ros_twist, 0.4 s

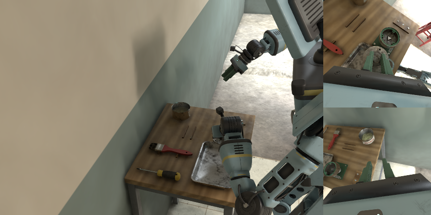R 435 -366 182, 65 29 -71, 41 -91 0, 30. L 377 23 111, 25 -59 -77, -92 -39 0, 21. Base. Camera 209 1133 1053, 30 -76 -57, -94 -33 -7

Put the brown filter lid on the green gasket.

right_twist: {linear: {x: 0.000, y: 0.000, z: 0.000}, angular: {x: 0.00, y: 0.00, z: 0.00}}
right_gripper: {position: 0.030}
left_twist: {linear: {x: -0.001, y: -0.181, z: -0.003}, angular: {x: -0.01, y: 0.01, z: -0.45}}
left_gripper: {position: 0.000}
cmd_vel: {linear: {x: 0.000, y: 0.000}, angular: {z: 0.000}}
